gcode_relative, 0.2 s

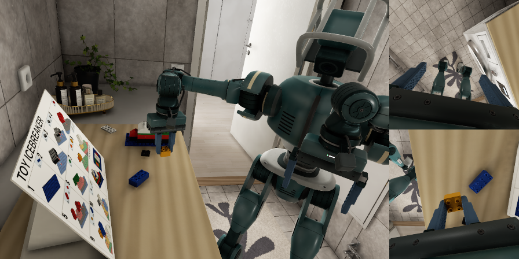R 386 -362 121, 0 0 -100, 85 -53 0, 30. L 438 79 222, 0 0 -100, 0 -100 0, 110. Base. Camera 957 57 562, -78 -43 -45, -53 84 12

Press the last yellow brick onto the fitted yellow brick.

T1 G91 G1 X-32.7 Y-31.1 Z5.0 A-0.1 B0.1 C-2.9 S20.4
